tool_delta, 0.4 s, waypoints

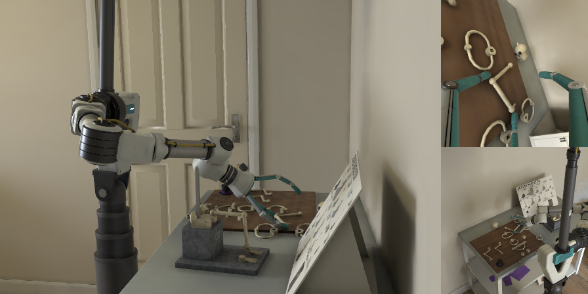R 191 438 1467, 80 58 14, 43 -41 -80, 126, tips 0 -69 199, 60 35 199, -60 35 199. Camera 485, 0 16 99, 100 3 0

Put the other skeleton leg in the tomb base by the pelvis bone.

R498500503500500500492t500505500i495496500m506496500
